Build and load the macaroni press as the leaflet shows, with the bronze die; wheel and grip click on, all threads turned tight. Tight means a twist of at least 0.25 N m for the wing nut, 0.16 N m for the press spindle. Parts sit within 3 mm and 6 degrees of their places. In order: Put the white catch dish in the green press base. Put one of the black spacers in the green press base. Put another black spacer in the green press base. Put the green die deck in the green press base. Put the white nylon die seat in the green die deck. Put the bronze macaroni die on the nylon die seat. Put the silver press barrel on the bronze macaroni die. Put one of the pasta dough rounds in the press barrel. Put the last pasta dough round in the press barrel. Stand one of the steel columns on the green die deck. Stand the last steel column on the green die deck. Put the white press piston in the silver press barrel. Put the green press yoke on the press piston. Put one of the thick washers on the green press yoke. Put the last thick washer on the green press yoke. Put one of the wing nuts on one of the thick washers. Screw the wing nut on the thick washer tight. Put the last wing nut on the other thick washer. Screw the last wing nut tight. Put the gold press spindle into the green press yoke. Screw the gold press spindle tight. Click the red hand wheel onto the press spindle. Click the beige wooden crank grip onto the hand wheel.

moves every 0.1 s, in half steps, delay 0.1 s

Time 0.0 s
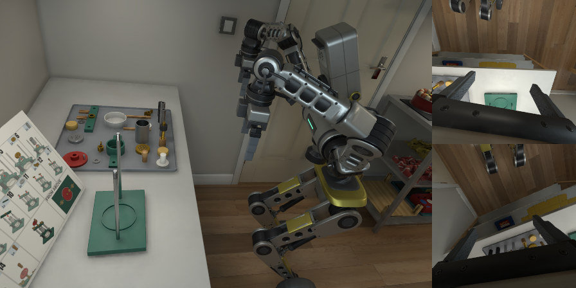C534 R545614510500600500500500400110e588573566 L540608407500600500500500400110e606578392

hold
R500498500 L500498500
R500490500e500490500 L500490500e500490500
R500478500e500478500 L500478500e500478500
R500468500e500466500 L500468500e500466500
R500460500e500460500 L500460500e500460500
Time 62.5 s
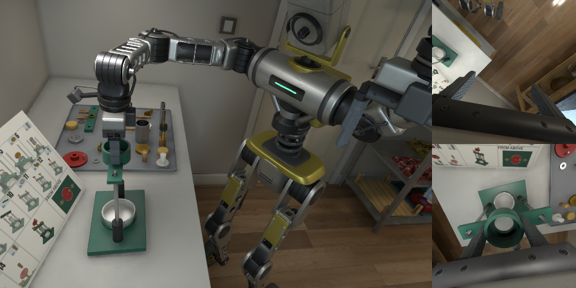C534 R460618394500600500478500598068e468573465 L568553326500600500569500428110e626524360

R500494500
R500502500
R500508500
R500508500
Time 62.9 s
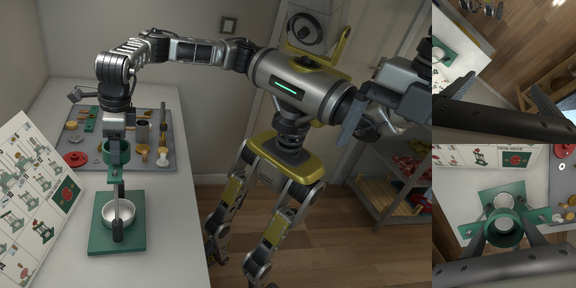C534 R460618394500600500478500597068e468573465 L568553326500600500569500428110e626524360

hold
hold
hold
R501502501
R501496501
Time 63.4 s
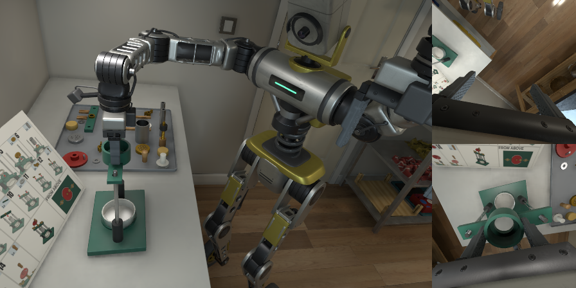C534 R460618394500600498478502597068e467573466 L568553326500600500569500428110e626524360

R501492501
R503490500
R501494499
R500502500
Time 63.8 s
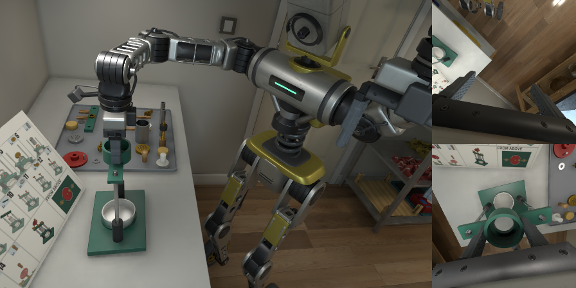C534 R460617394500600500478500597068e468573465 L568553326500600500569500428110e626524360

R500508500
R500508500
hold
hold
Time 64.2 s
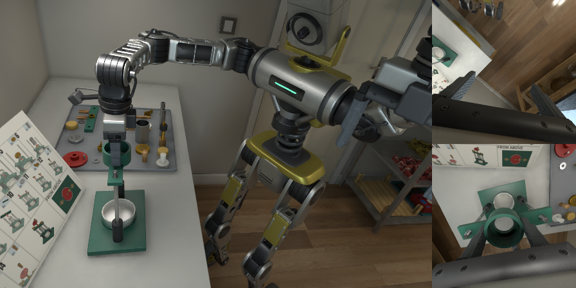C534 R460619394500600500478500598068e467573465 L568553326500600500569500428110e626524360

hold
hold
R500514500
R500530500
R501544501
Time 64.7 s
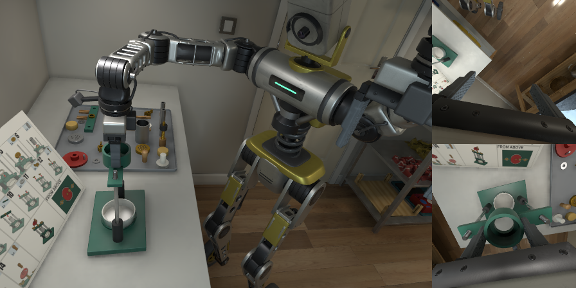C534 R460621394500600500478500598068e467574465 L568553326500600500569500428110e626524360

R500548500
R500550500
R500550500
R500550500
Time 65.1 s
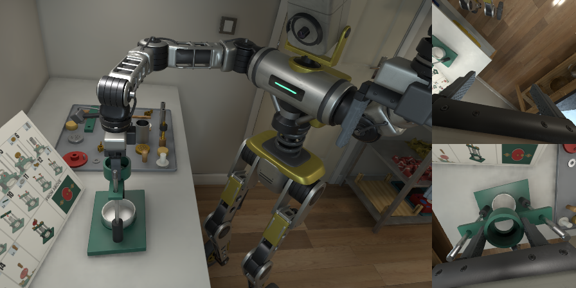C534 R460632394500600500478500598068e467579465 L568553326500600500569500428110e626524360

R501550501
R501550501
R500550500
R500550500
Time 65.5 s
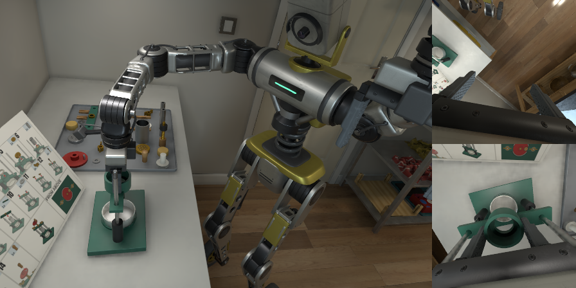C534 R460645394500600500478500598068e468586465 L568553326500600500569500428110e626524360

R500548500
R500540500
R501530499
R500520500
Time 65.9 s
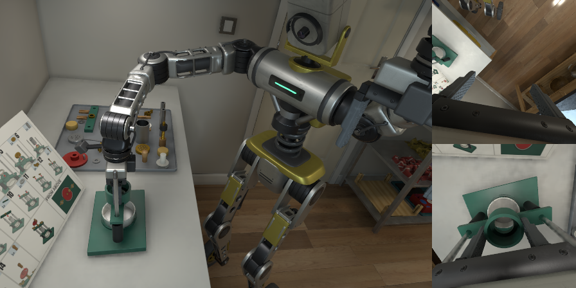C534 R460654394500600500478500598068e468589465 L568553326500600500569500428110e626524360

R500514500
R500506500
hold
hold
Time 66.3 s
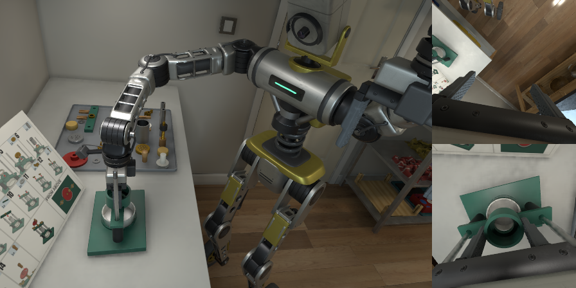C534 R460657394499600500478500598068e469591464 L568553326500600500569500428110e626524360

R500500500500500500510
hold
hold
hold
R508498503
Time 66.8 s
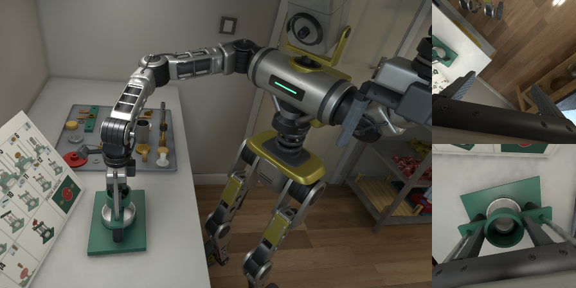C534 R460657394499600500478500598078e469591464 L568553326500600500569500428110e626524360

R525496506
R546492511
R565490516
R575488517
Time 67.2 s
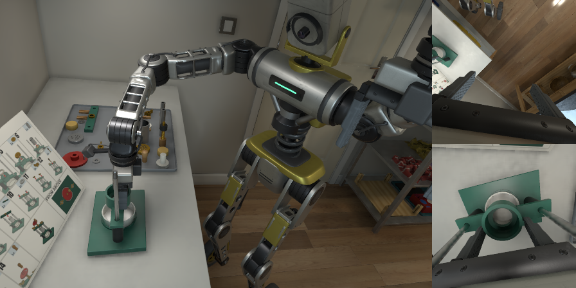C534 R465656395499600500478500598078e468591466 L568553326500600500569500428110e626524360

R576486519
R576482519500500500494e496486507
R576476519e499488499
R550468529501494501500e494488514
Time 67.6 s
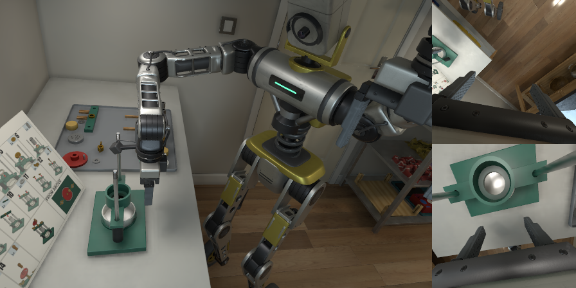C534 R481653398499600500478500598071e467589469 L568553326500600500569500428110e626524360

R503460550500484503500e485480545
R460466574497472506500e478474582
R441486595497464508500
R436504603496462510500
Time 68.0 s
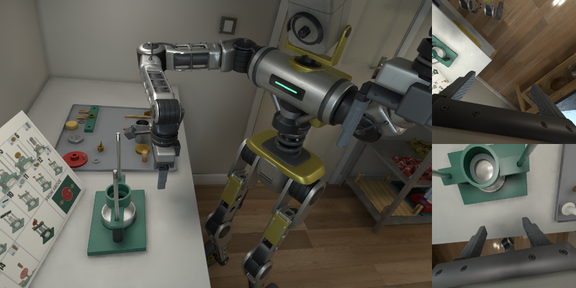C534 R484645409496600498467500594072e464585478 L568553326500600500569500428110e627523360

R434508605496460510500
R434508605494460511500
R436506606493460510500
R438508606491460508500
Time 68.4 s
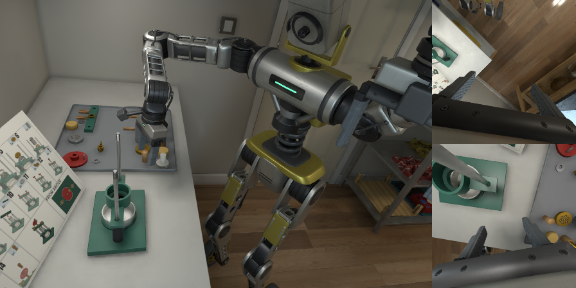C534 R470646431489599492441500581072e464583506 L568553326500600500569500428110e627523360

R443508608491460508500
R448506611491460508500
R457506614491458508500
R465506617490458507500
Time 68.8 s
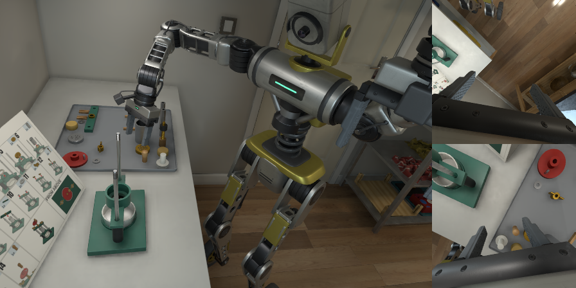C534 R458648454487598482420500561072e476580534 L568553326500600500569500428110e627523360

R472506618491458505500e589476587
R481508618490458504500e588482571
R489506619487458504500e585484557
R495506622487460504500e580486546
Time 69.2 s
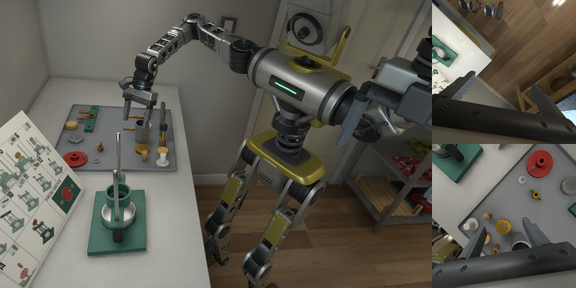C534 R452649479490595471406500534072e495575552 L568553326500600500569500428110e626524360

R502506623490460504500e574494537
R506512619490460501500e557502525
R508522612489460500500e538514516
R506542596490466501500
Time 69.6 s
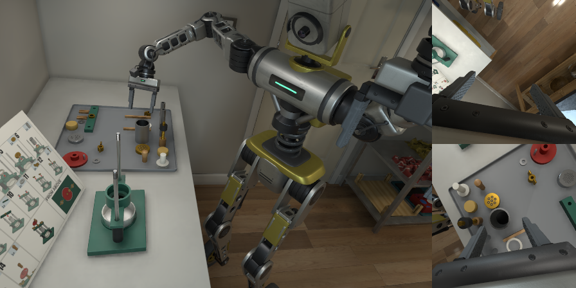C534 R452651505498592461400500506072e510573560 L569553326500600500569500428110e627524360

R504564574493474501500
R503580547497484500500
R501586521500492500500
R500576508500496500500
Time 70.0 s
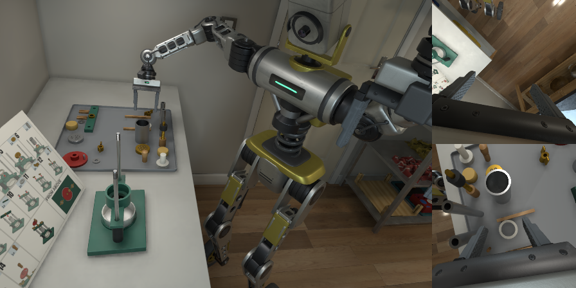C534 R453666522506590456401500487072e508579560 L568553326500600500569500428110e627523360

R500556503e478518488
R499534501501500501500
R500514500
hold
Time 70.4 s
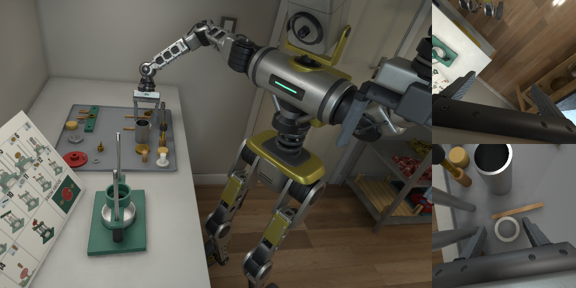C534 R453676522506590456401500485072e504581558 L568553326500600500569500428110e627524360

hold
R500500500
R500502500
R497512500
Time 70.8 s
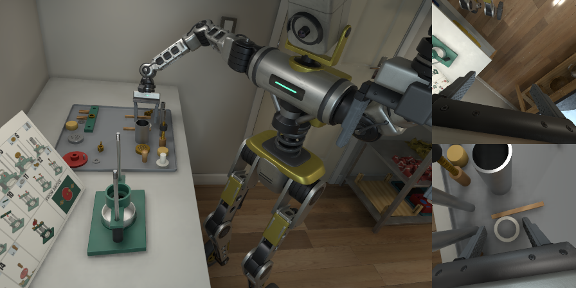C534 R453676523506590456401500486072e504581558 L568553326500600500569500428110e627523360

R494522500
R496522501e473498487
R499518501e478494488
hold
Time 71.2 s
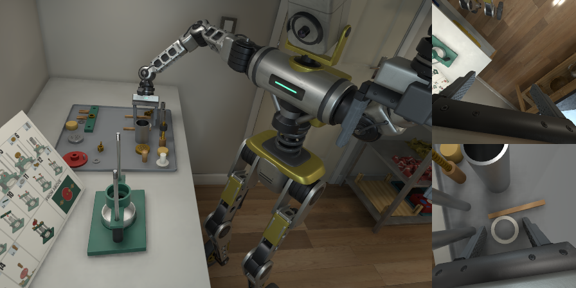C534 R452680523506590456401500486072e501582556 L568553326500600500569500428110e627523360

R500504500
hold
R500500500500500500497
hold
R500500500501500499497
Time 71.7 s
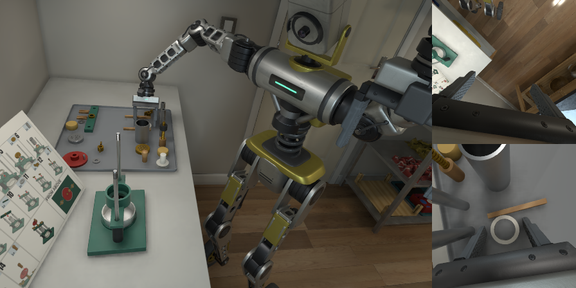C534 R452681523506590456401500485069e500581555 L568553326500600500569500428110e627523360

hold
R500500500500500500497
hold
R500500500500500500497
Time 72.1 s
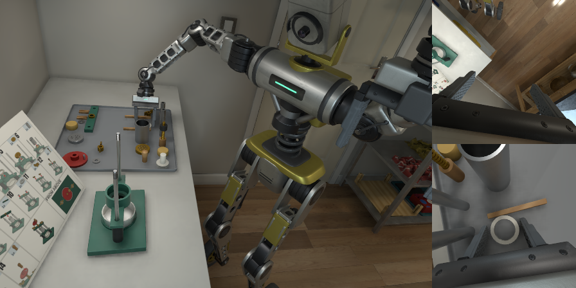C534 R452681523506590457401500485062e499581555 L568553326500600500569500428110e627523360

hold
R500500500500500500497
hold
R500500500500500500497
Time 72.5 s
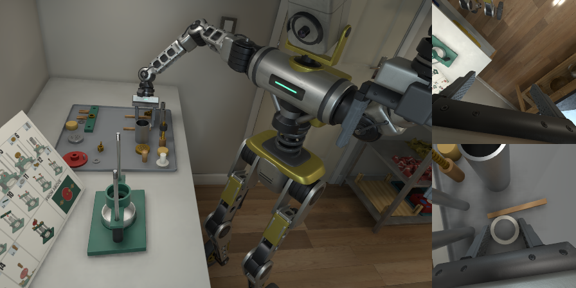C534 R452681523507590457401500485056e499581555 L568553326500600500569500428110e627523360

hold
R500500500500500500497
hold
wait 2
R499482499
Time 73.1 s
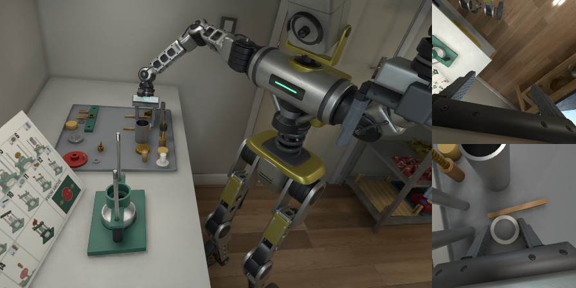C534 R452681523506590457401500485055e499581555 L568553326500600500569500428110e627523360

R500460497
R503432494500498500500
R502412487500494500500
R504410455500486500500
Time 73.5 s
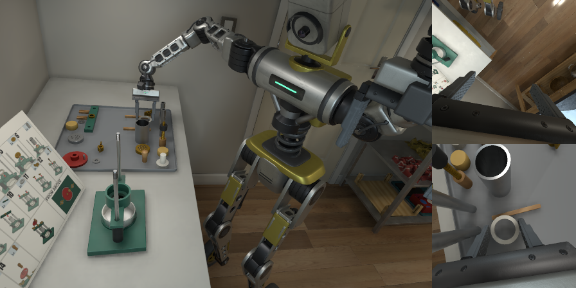C534 R452671522507590457401500485055e504579558 L568553326500600500569500428110e627523360

R506420419499476499500e503488500
R508432398499470499500e483498491
R509440391500466500500e466502482
R509442388500466500500e455504476
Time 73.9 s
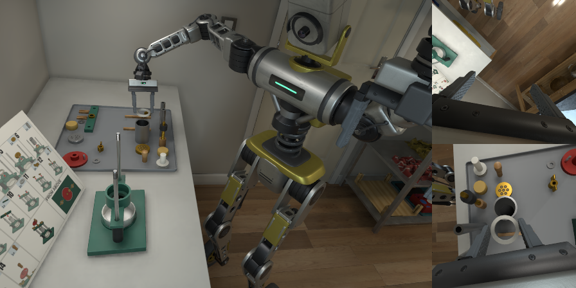C534 R453654505514590459405500467055e505576558 L568553326500600500569500428110e627524360

R509442388499466499500
R508442390499466499500
R509444391500466500500
R509442391499468501500
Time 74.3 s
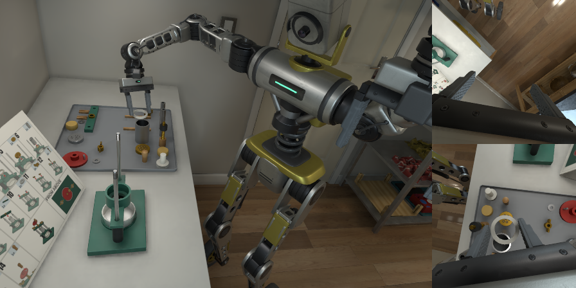C534 R455642481524590464417500445055e494576552 L568553326500600500569500428110e627523360

R508442393497468500500
R508442393499466499500
R507442391500466500500
R507442391500468500500
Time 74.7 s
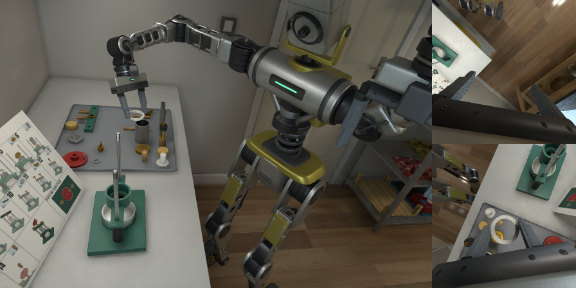C534 R457629458533590471433500426055e479577538 L568553326500600500569500428110e627523360

R508442393500468500500
R508442393500466500500e453478387
R508444393500466500500
R508442393500468500500
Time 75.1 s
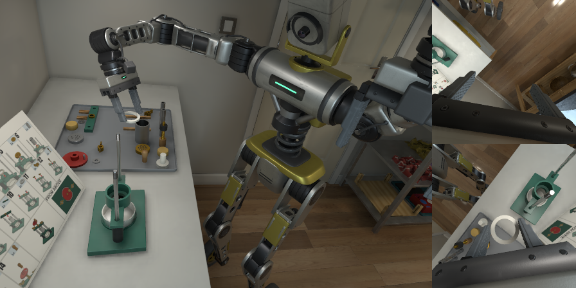C534 R459617435539590480453500412055e467575515 L568553326500600500569500428110e627524360

R508442393499468501500
R507444391499466501500
R507454391500466500500
R506480394500468500500
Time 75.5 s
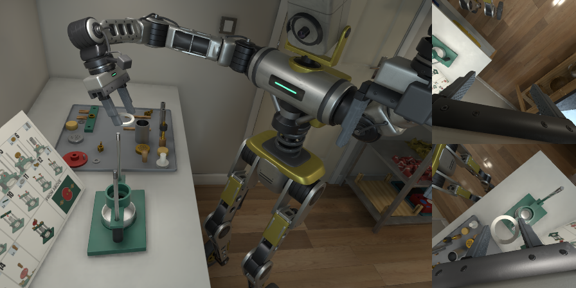C534 R460604409543590491479500402055e464567479 L568553326500600500569500428110e626524360

R506512403499470501500
R504552432499480501500
R502580462500488500500
R497594486
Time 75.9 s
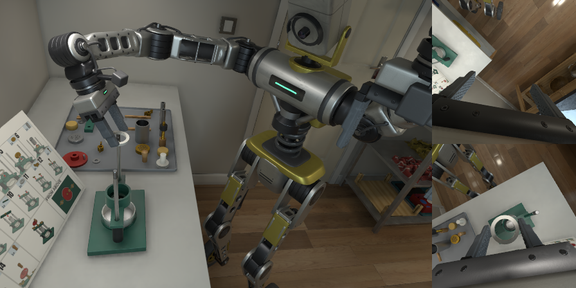C534 R462610395544590498495500400055e470568461 L569553326500600500569500428110e626524360

R497594494
R499592499
R499590501
R499588501
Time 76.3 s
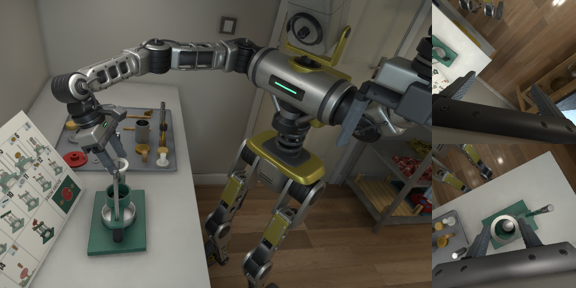C534 R461629393544590499496500400055e470578458 L568553326500600500569500428110e626524360

R500582500
R500566500
R500546500
R500524500
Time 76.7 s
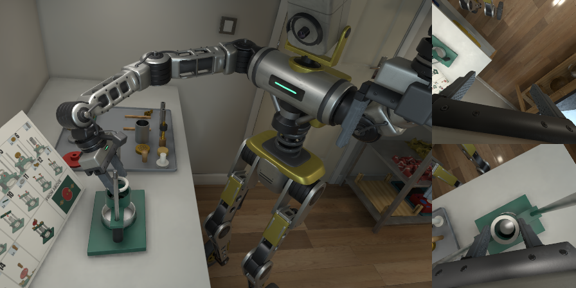C534 R461645394544590499496500400055e471586457 L568553326500600500569500428110e626524360

hold
hold
hold
R500504500499500499500
R500510500499500496500
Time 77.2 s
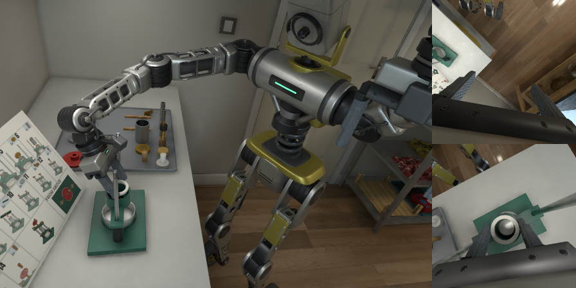C534 R461647394544590498496500400055e472588457 L568553326500600500569500428110e626524360

R500514500
R503512500
R500508500
hold
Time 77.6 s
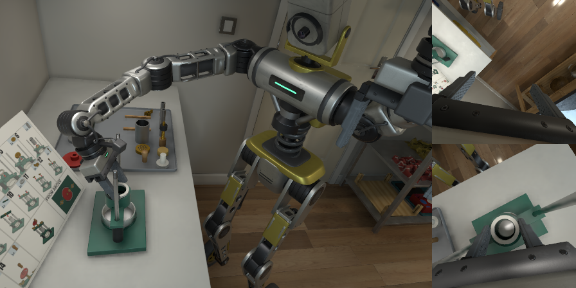C534 R462650394546589498496500400055e472589456 L568553326500600500569500428110e626524360

R500500500
hold
hold
R500500500500500500510
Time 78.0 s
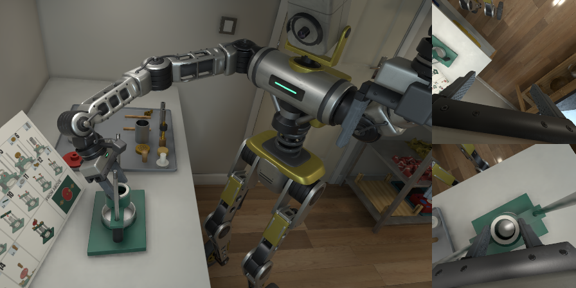C534 R462650394546589498496500400055e472589456 L568553326500600500569500428110e626524360

hold
hold
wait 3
R500496500
R500480500
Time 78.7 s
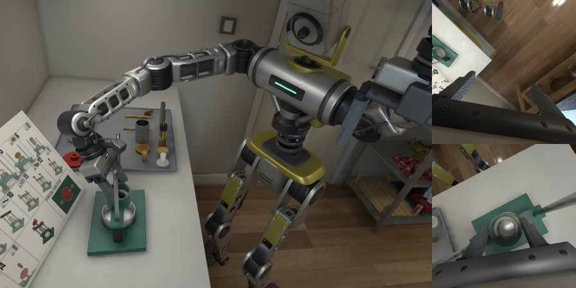C534 R462650394546589498496500400065e472589456 L568553326500600500569500428110e626524360

R500458500
R500426500e490458513
R500400500e490444510
R499382501
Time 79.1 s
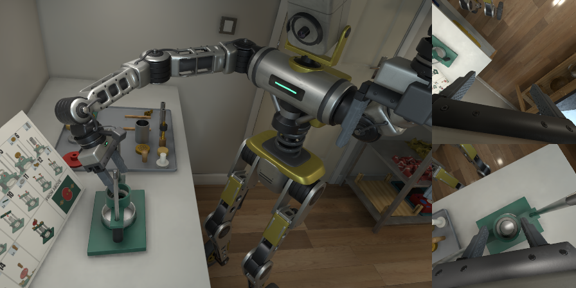C534 R461638394545589498496500400065e471585458 L568553326500600500569500428110e627524360

R500376508501502501500
R501380530501512504500
R499398557503522509500
R495438585501532513500
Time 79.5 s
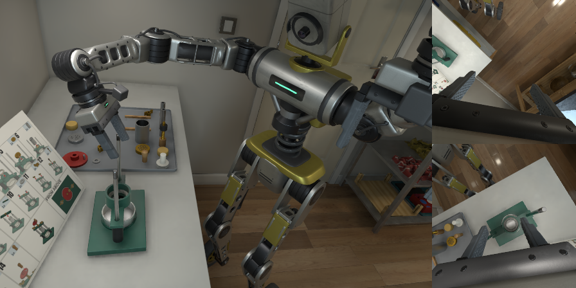C534 R461613398543590496490500400065e468572463 L569553326500600500569500428110e627524360

R495478602503540514507
R496508614504544516500
R495522622508546517500
R494530627510548516500
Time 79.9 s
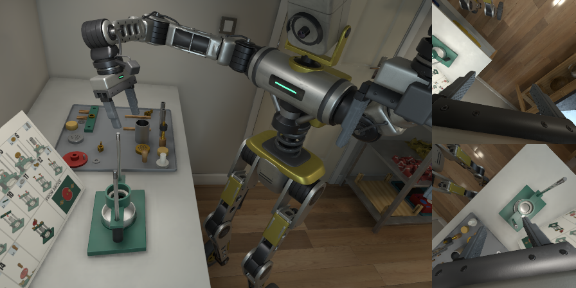C534 R460609420529595487462499408072e463568492 L568553326500600500569500428110e627524360

R496532629511548517500
R496532629512548516500
R496530629514548514500
R497534627517546512500
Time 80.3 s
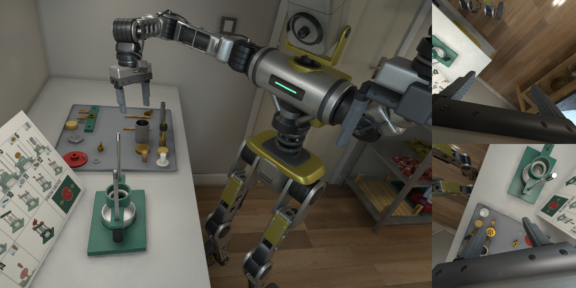C534 R459615447512598487431499427072e469571520 L568553326500600500569500428110e627524360

R497540624517544512500
R498556610514540509500
R497570592513534507500
R497584566511524503500
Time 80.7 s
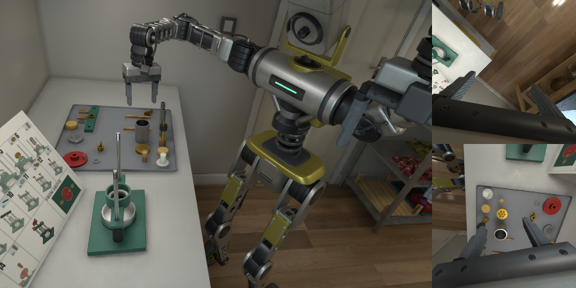C534 R459625472502600495412499452072e482576541 L568553326500600500569500428110e627524360

R500592544507516502500
R501596524504508502500
R501594510501504501500
R499594501
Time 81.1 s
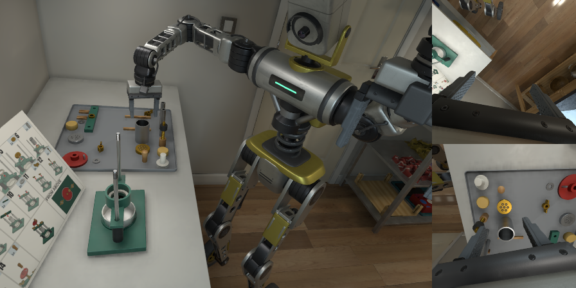C534 R459645481500600500408500462072e487578546 L568553326500600500569500428110e627524360

R499594499
R500592500
R500588500
R500574500
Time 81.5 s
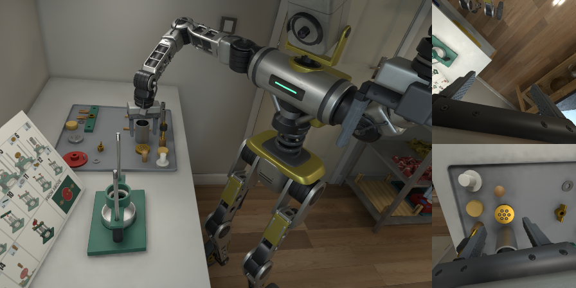C534 R459665481500600500407500462072e483579542 L568553326500600500569500428110e627524360

R500556500
R500532500
hold
hold
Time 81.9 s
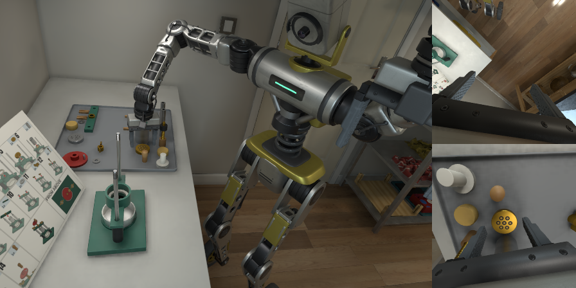C534 R459676481500600500407500462072e479581538 L568553326500600500569500428110e627524360

hold
hold
R499512499
R497526500
R499528501
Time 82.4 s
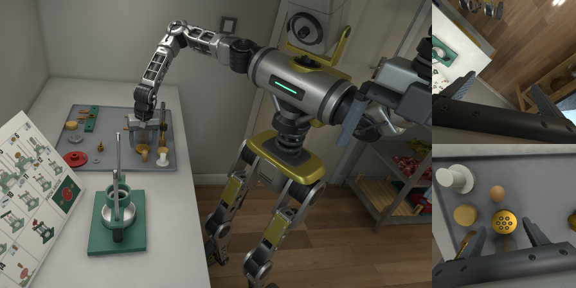C534 R459676480500600499407500462072e479582537 L568553326500600500569500428110e627524360

R499522501
R500512500
R500504500
hold
